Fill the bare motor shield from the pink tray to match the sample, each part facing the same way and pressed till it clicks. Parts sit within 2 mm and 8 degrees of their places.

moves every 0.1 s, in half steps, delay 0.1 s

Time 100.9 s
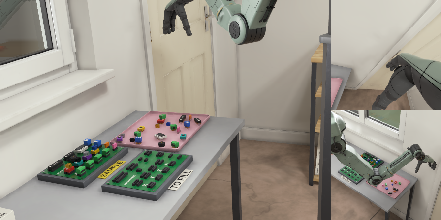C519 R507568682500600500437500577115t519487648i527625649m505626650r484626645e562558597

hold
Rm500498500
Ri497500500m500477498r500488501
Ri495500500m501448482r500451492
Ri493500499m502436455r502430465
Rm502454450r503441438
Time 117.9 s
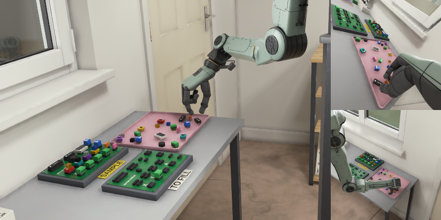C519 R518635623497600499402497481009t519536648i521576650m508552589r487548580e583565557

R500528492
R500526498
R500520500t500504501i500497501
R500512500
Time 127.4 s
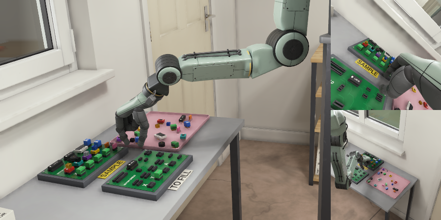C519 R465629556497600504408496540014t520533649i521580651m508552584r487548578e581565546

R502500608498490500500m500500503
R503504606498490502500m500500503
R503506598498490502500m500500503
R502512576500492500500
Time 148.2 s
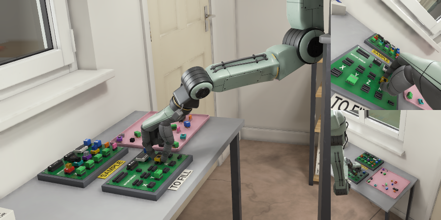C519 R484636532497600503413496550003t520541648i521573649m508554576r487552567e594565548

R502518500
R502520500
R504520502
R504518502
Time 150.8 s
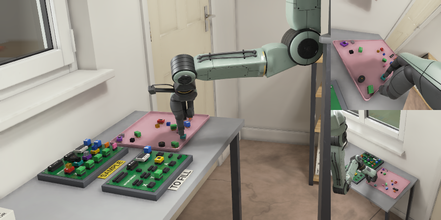C519 R503632580500600502511498599017t519531648i520582650m508552589r487549580e589566546

R511510525502518498500m500500501
R503510510
R500506502502502500500
hold
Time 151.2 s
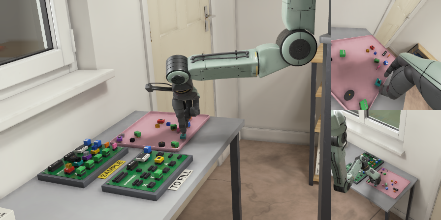C519 R505634585501600502522497597017t519531648i520582650m508552589r487549580e587566546

hold
R494512504
R488524505502498500500
R490528503
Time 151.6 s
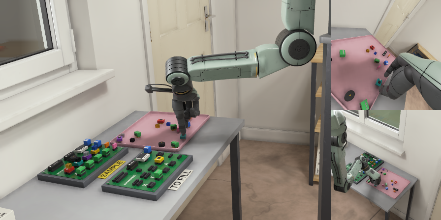C519 R504636585501600503522497597017t519531648i520582650m508552590r487549580e585566546

R498526500t501501500
R500520500t500504500i500496500
R500512500
Rt500504500i500496500
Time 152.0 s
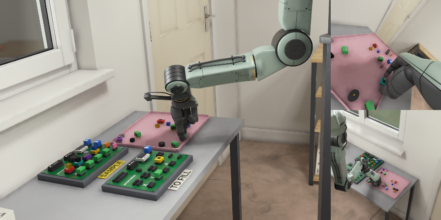C519 R503641585501600504522496598014t519533648i520580650m508552590r487549580e584566546

R500502500t500503500i500496500
Rt500503500i500496500
Rt500503500i500496500
R500498500500498500500t500501500i500498500
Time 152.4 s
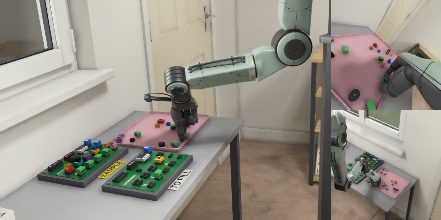C519 R503641585500600504522496598009t519536648i521576650m508552590r487549580e584566546

R498492494500492500500t501507498i501492498m500500497r500500498
R495482486500484500500t501514496i502486495m500499496r500500496
R486472465500462500500t502516495i503483494
R477464449500442500500t502517495i503483495m500500496r500500496
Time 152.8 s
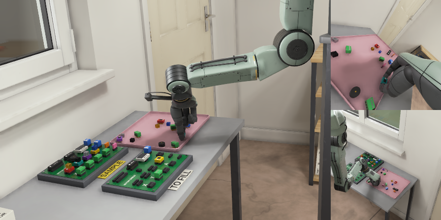C519 R502639583500600504512496599007t519537648i521574650m508552587r487549577e589566546

R473456437500430500500t502518495m500500496r500500497
R471456432498424500500m500500496r500500497
R470472430498422500500t502517495m500500496r500501497
R470490430498422502500
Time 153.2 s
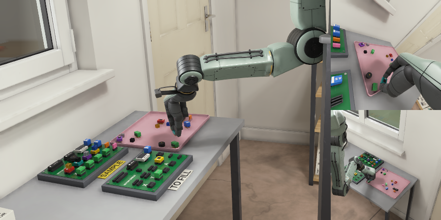C519 R496630569499600504459496591007t519537648i521574650m508552582r487549573e599565546

R471498432498424502500m500500496r500501497
R473500435498426502500
R475500439498430502500m500501497r500501497
R477498445498436502500
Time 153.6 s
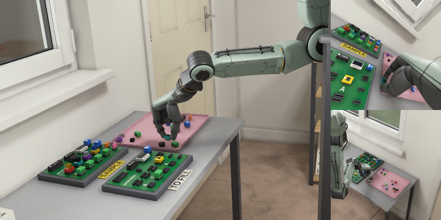C519 R490629554498600503416497555007t519537648i521574650m508552578r487550570e604564547

R479500449498440502500
R478500451496442502500m500501499r500501499
R478500451496444500500
R478498453498444500500
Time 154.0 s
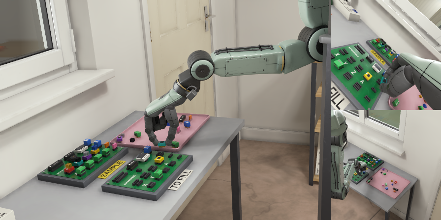C519 R485629543497600501401497512008t519537648i521574650m508553576r487551568e602565546

R478500453498444502500
R480500451498444502500
R479498449498442500500
R479500445498438498500
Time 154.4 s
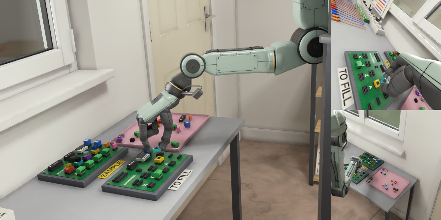C519 R481629532497600500405497470008t519537648i521574650m508554576r487552567e594566546

R477500443496434500500
R475500439496428500500
R477500441498432500500
R480502451498444498500
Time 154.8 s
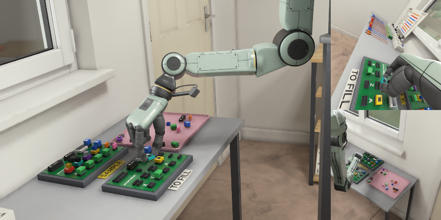C519 R476629519497600499432497427008t519537648i521574650m508554576r487552567e578565546

R486506465498460498500
R493514482496478500500
R498520494
R500518500
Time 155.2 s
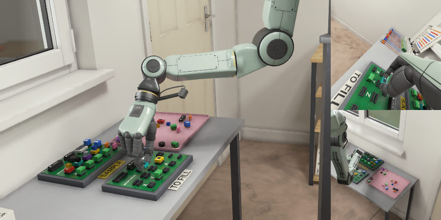C519 R474632513498600497452497412008t519537648i521574650m508554576r487552567e570564545

R500512500500500500500
R500506500
hold
hold
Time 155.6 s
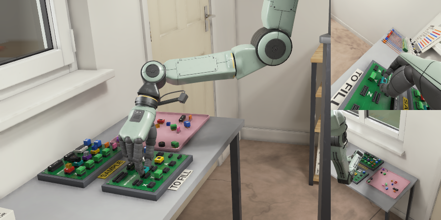C519 R474634513498600497452497412008t519537648i521574650m508554576r487552567e569564545

R502502500500500504500
R504506500502502506500
R504508500t503517495
R500510500500500502500
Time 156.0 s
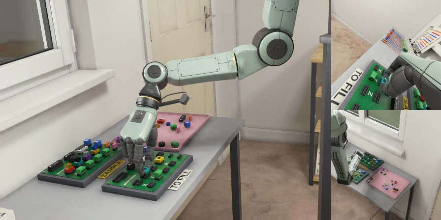C519 R474635513496600498451496413008t519537648i521574650m508554576r487552567e571564545

R500512500
R500514500
R502516500
R502518500
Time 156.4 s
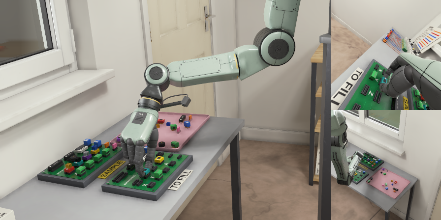C519 R474636513495600497452495413008t520537648i521574650m508554576r487552567e571564545

R502520500
R502522500
hold
Rt501517495i502483494
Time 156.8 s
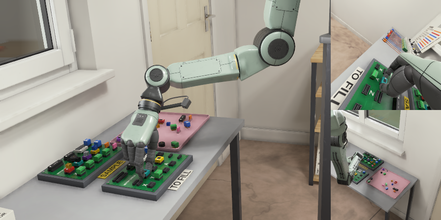C519 R474637513494600497452495413007t520537648i521574650m508554576r487552567e571564545

hold
hold
R500512500t501508498i501492498
R500506500t501500500i500500501
R500504500
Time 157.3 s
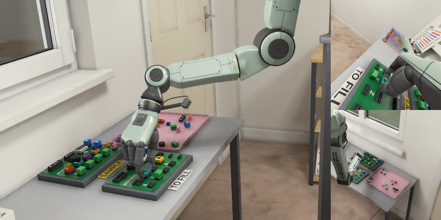C519 R474637513495600498452495413009t519537648i521575650m508554576r487552567e571564545

R500502500t500499500i500501500
R500500498
R500496498t500499500i500501499
R500488500t500497500i500502499
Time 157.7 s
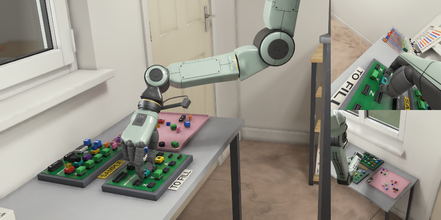C519 R474637513495600498452496413011t519535648i521577650m508554576r487552567e571564545

R498480504500502500500
R495472522500512500500m500500501r500500501
R492466546500524500500t500501501m500499514r500497512
R488466579500542498500t501501500
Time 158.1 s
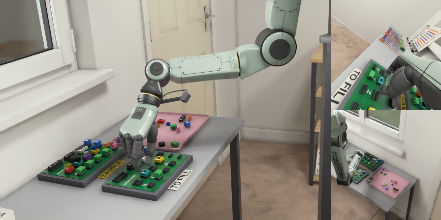C519 R473631518495600498444495418014t519533648i521579649m508553579r487550570e574565546

R481470607500556498500t501507499i500495499m500500508r500498508
R478482621500562498500t500502500i500499501m499500503r500500503
R476494625500566500500t500502500i499500500
R476500625500566500500t500508498i501494498m500500499r500500498
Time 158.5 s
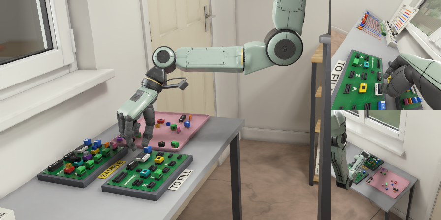C519 R468626543496600499413496451009t520536648i521577650m508552589r487549579e579565547

R478502625500566498500t500499500i500499500m500500501r500499500
R476502625502566498500t500504499i501495499m500500499r500500499
R476504625502566500500t500508498i501491498m500500496r500500497
R478510621502564500500t500497501i500502501m500500501r500500501
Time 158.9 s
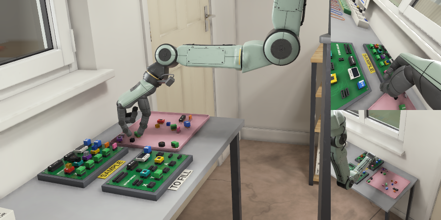C519 R463627570496600499400496499000t520542647i522571648m508552587r487548578e577565549

R478518613502560500500i499506502r500500502
R484526587502546500500m500500503
R489528560504530500500
R494524530504516500500
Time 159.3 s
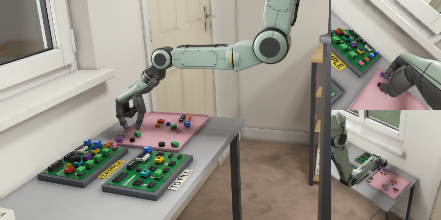C519 R460632590497600500406497533009t520536649i521576650m508552590r487548579e571564553

R497514510
R498508502502502500500
R498504500
hold
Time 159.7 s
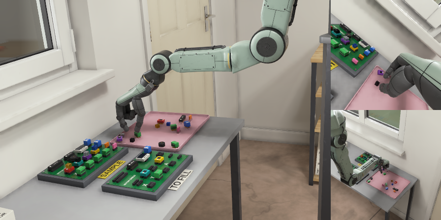C519 R459634591497600501407497536009t520536649i521576650m508552589r487548580e570564553

hold
hold
R498514492500516500500
R497528488500528500500
R499532490500520500500
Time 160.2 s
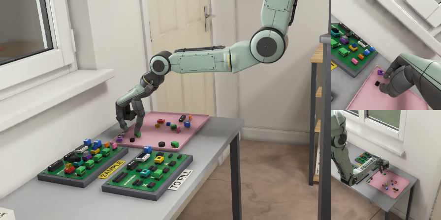C519 R459636590497600501410497543009t520536649i521576650m508552589r487548580e570564552

R498526496t500502500i500498500
R500520500t500505500i500495500
R500512502t500505500
Rt500505500i501495500
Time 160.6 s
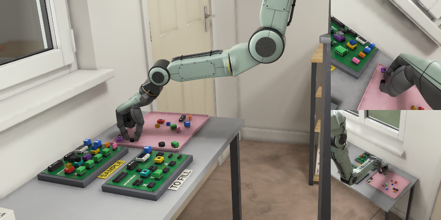C519 R459642589497600501412497548004t520539649i521573650m508552589r487548580e568563552

Rt500504500i501495500
Rt500505500i501495500
R500504500t500503499i500497499
R500502498t501507497i501494497m500500497r500500497
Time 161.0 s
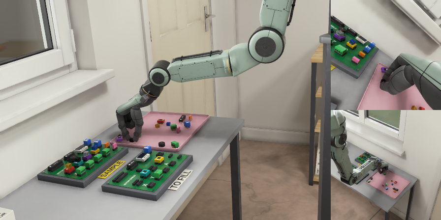C519 R459641589497600501412497548001t520541649i522570651m508552589r487548580e568563552

R502496496t501510496i501491496m500500496r500500496
R503484490
R506470464m500500496r500500497
R513462437m500500496r500500497
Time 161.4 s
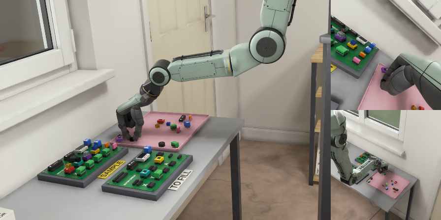C519 R459639587497600501413497548000t520542648i522569650m508552586r487549576e571564551

R519452411500502500500m500500496r500500497
R519446397m500500496r500501497
R522460391m500500496r500501497
R522478389
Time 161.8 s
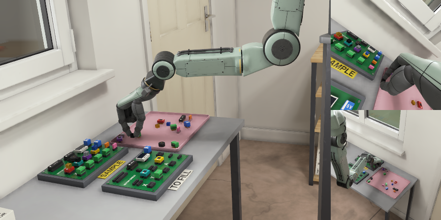C519 R463629567496600502413496549000t520542648i522569650m508553580r487549572e580565546

R522492389498502498500m500500497r500501497
R520498389
R522502387m500501498r500501498
R522500387
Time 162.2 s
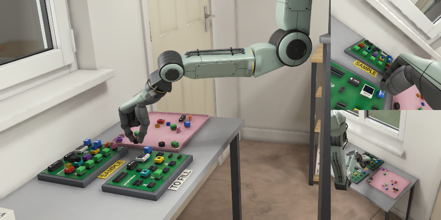C519 R468627543496600502414496550000t520542648i522569650m508553577r487550569e583566545

R522500391498502500500m500501499r500501499
R519502397
R516504415
R513506437498500498500
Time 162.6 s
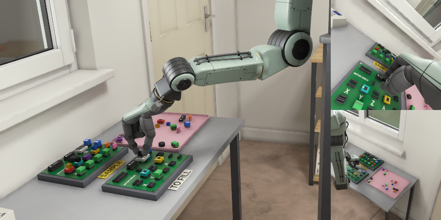C519 R473627520496600502414495551000t520542648i522569650m508554576r487551567e581565542

R508510462
R503518484
R500518496
R500512498
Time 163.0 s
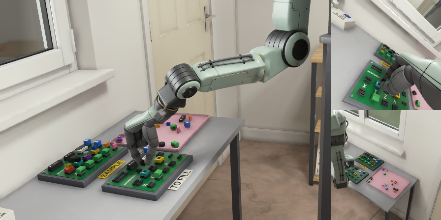C519 R474630513496600502414496552000t520542648i522569650m508554576r487551567e580565541

R500506500
R500504500
hold
hold
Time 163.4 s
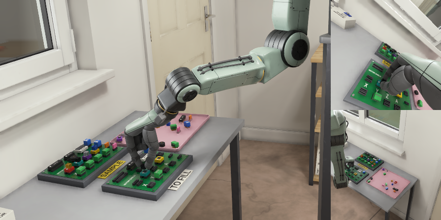C519 R474631513497600501414496551000t520542648i522569650m508554576r487551567e579565541

hold
R502502500502500500500
R504504500
R502506498
R500508500
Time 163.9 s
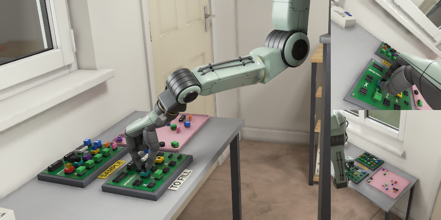C519 R474632513497600502414496551000t520542648i522570650m508554576r487551567e579565541

R500508500
R500508500
R500506500
R500508500
